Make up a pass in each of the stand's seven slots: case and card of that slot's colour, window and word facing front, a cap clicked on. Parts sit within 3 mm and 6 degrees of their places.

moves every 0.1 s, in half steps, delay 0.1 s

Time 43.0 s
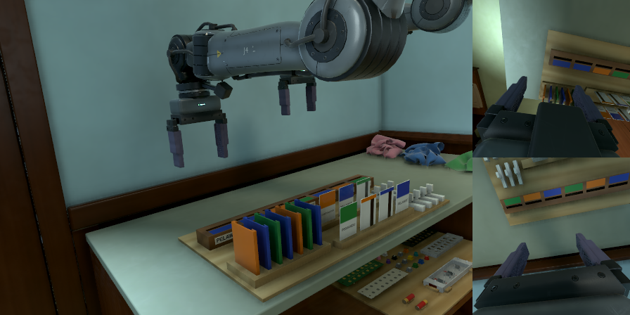C511 R546521507500600500418500443094e612467446 L481535429500600500582500557094e537487358

hold
R500494500 L500494500
R500480500e500482500 L500480500e500482500
R500466500e500464500 L500464500e500464500
R499458502e500456500 L499458502e500456500
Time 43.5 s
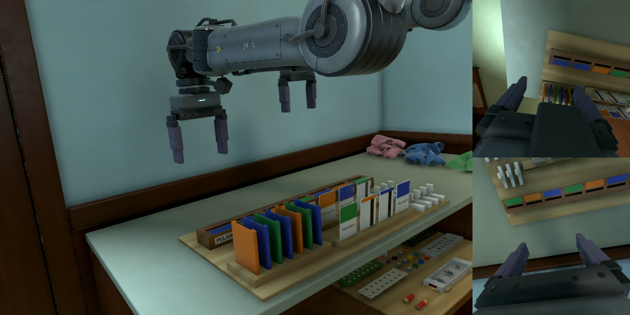C511 R546517507500600500418500443094e612466446 L481531429500600500582500557094e537486358

R500462500e500458500 L500462500e500458500
R501470498e500466500 L501472498e500466500
L500488500
L500498500
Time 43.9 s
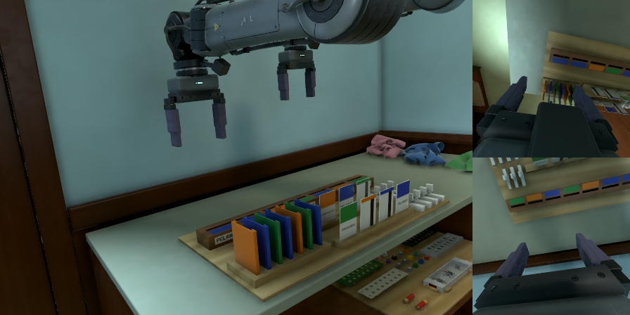C511 R546510507500600500418500443094e612457446 L481524429500600500582500557094e537477358

hold
hold
hold
hold
B503506500
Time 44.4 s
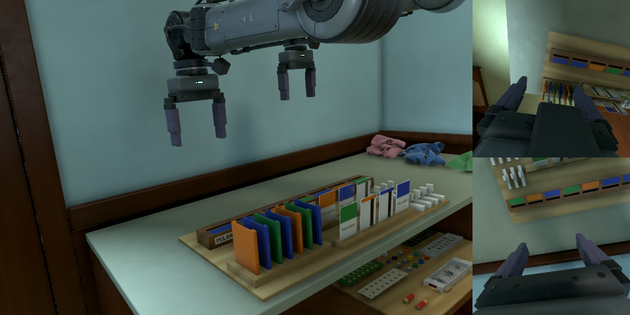C511 R546510507500600500418500443094e613457446 L481524429500600500582500557094e537477358

B509516500
B516527500
B521537500
B525544500
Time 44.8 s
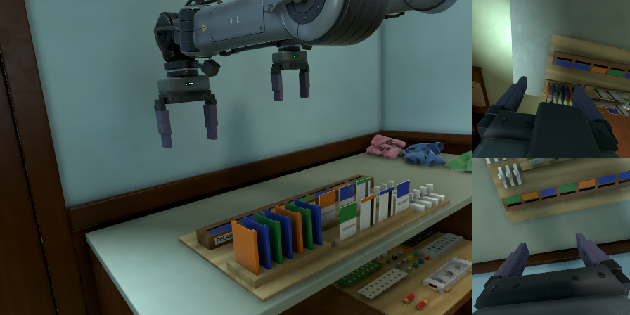C511 R539510507500600500418500443094e605457445 L474524429500600500582500557094e529477358

B528550500
B530553500
B530554500
B529552500
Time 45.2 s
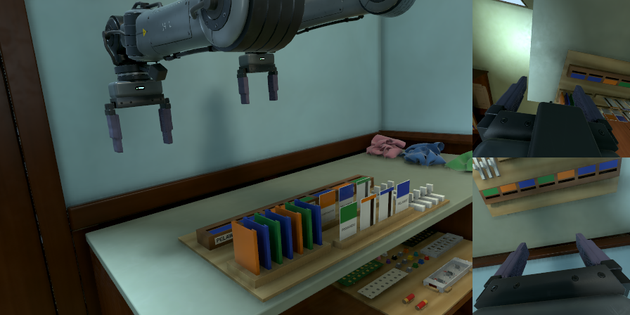C511 R514510504500600500418500443094e581457443 L449524426500600500582500557094e504477355

B527547500
R502500501 B523541500
B519533500
B513523500
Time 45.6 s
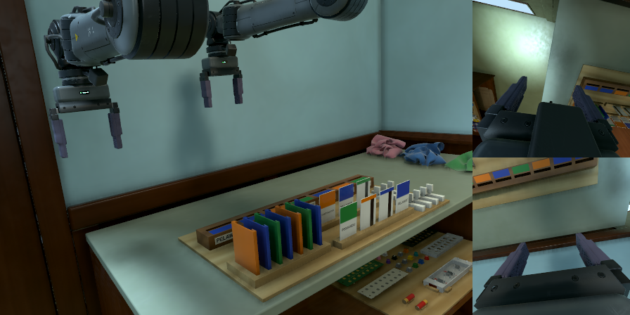C511 R489510502500600500418500443094e556457440 L424524424500600500582500557094e480477353

B507512500
hold
hold
hold
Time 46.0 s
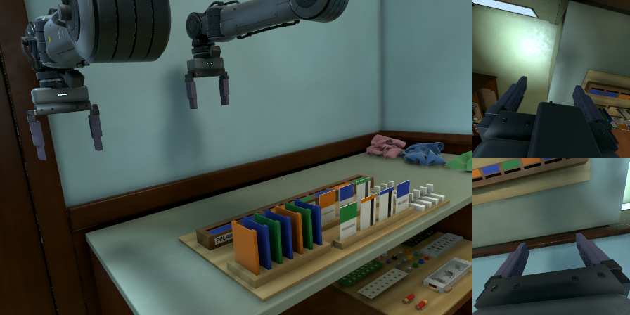C511 R482510501500600500418500443094e548457440 L416524423500600500582500557094e472477353

hold
hold
R508506488500486500460
R516516472500468500460
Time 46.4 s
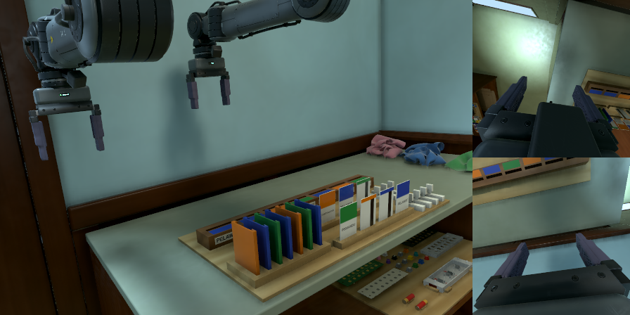C511 R482510502500600500418500443094e549457440 L417524423500600500582500557094e473477352

R528530445500444500460
R539540423500420500460
R547546411500406500460
R549548405498400499460
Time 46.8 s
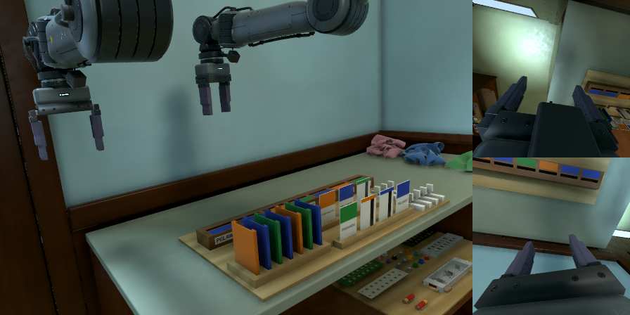C511 R488516490500600500449500414062e556467431 L417524423500600500582500557094e473477353

R549550405498400499461
R549550405500398500500
R550550404500398500500
R550550404498398499500
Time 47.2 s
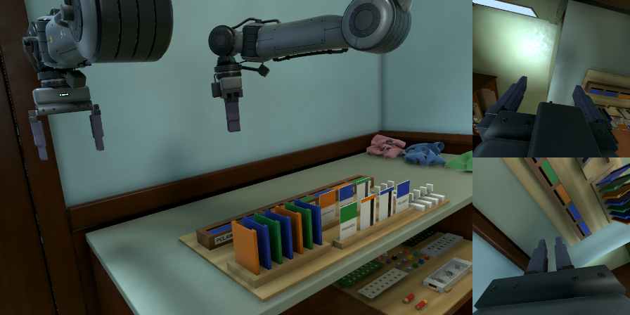C511 R499527469500600501524501403015e569477414 L417524423500600500582500557094e473477353

R549550405498398499500
R549550405498398499500
R549550405498398499500
R549550405498398499500
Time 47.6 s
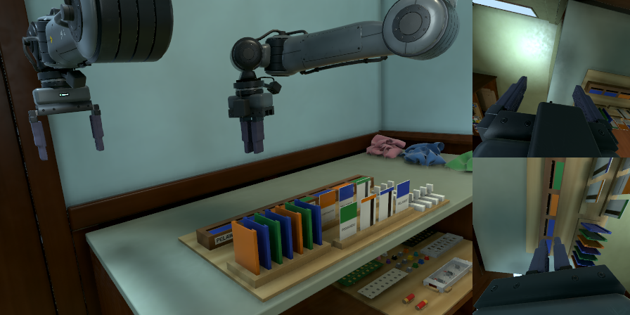C511 R510538448500600501586500449015e581482401 L417524423500600500582500557094e473477353

R548550407498400499500
R547548411499402502500
R539540426497418500500
R532532443498438499500 L502500501
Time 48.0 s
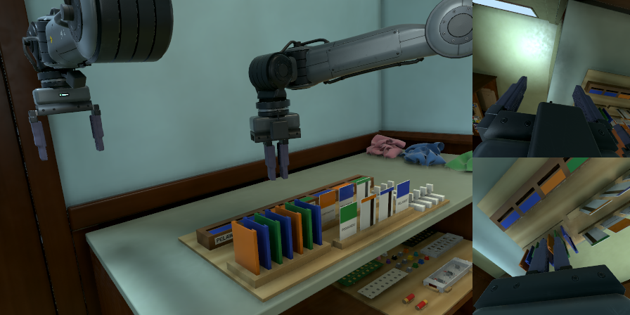C511 R521548427499600501597500525015e598482404 L417524423500600500582500557094e473477352

R517522462500460500500
R511512481500478500500
R504504493497490500500
hold
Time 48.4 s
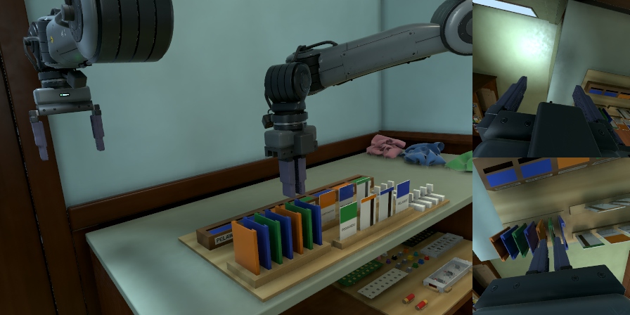C511 R526553417500600501583499556015e605480413 L417524423500600500582500557094e473477352

hold
hold
hold
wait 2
Re499498517
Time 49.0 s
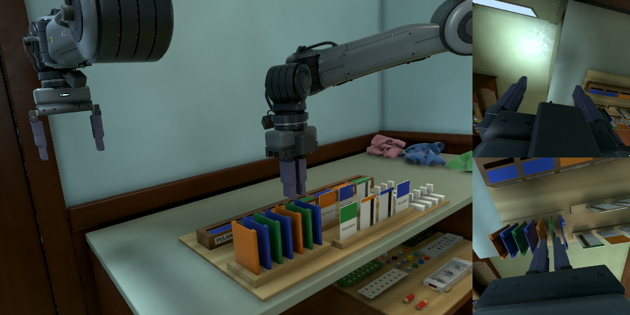C511 R526554417500600500582500557015e605480413 L417524423500600500582500557094e473477352

Re492492540
Re488488558
Re484484565
R500500500500500500500e483480567
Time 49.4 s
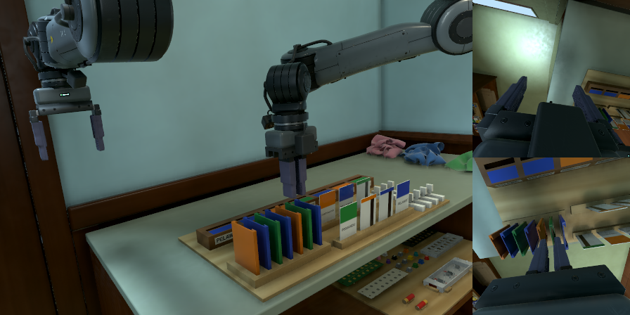C511 R526554417500600500582500557015e603479421 L417524423500600500582500557094e473476352

Re480476567
Re477474564
Re475470563
Re471468562
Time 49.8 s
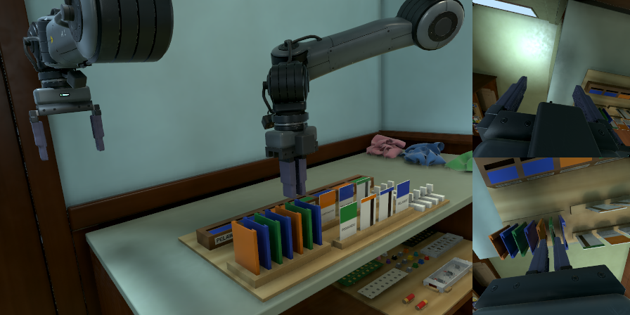C511 R526554417500600500582500557015e599474436 L417524423500600500582500557094e473477352

Re468464559
Re465462557
R500500500e462460551
Re459458549
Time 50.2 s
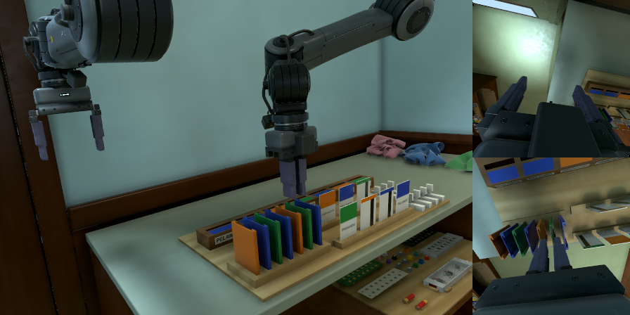C511 R526554417500600500582500557015e592466449 L417524423500600500582500557094e473477352

Re454456545
Re452454541
Re449454535
Re454458526
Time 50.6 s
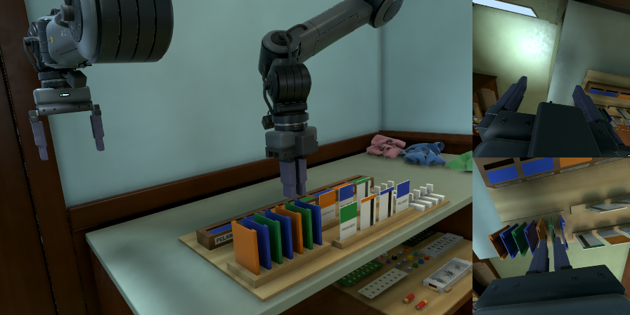C511 R526554417500600500582500557015e583456459 L417524423500600500582500557094e473477352

hold
R500500500
hold
hold
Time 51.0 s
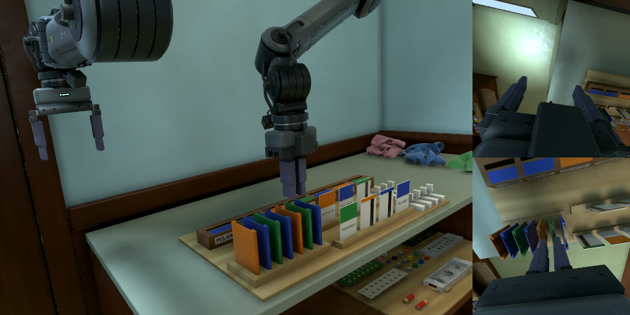C511 R526554417500600500582500557015e577451462 L417524423500600500582500557094e473476352

hold
R500510500
R502524501
R503536500
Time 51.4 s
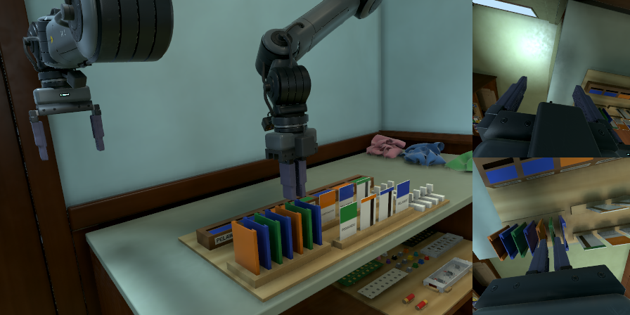C511 R526555417500600500582500557015e577451462 L417524423500600500582500557094e473476352

R501540498
R498534499
R500524500
R500516500
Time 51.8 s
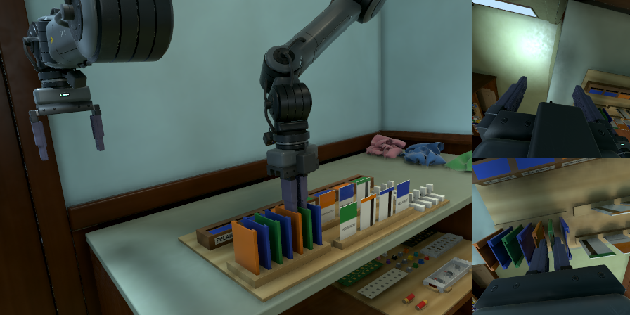C511 R526563417500600500582500557015e576454459 L417524423500600500582500557094e473476352

R500510500
hold
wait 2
R500500500500500500485
hold
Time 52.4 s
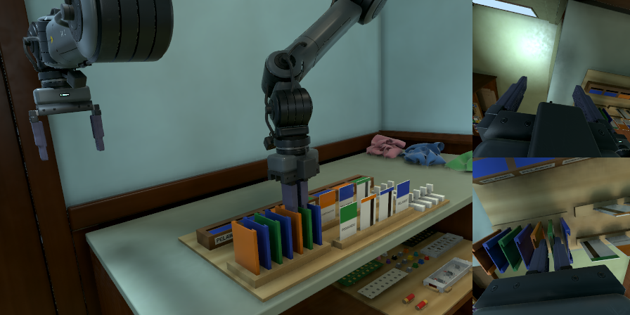C511 R526565417500600500582500557015e576455458 L417524423500600500582500557094e473476352

hold
hold
hold
hold
R499490502
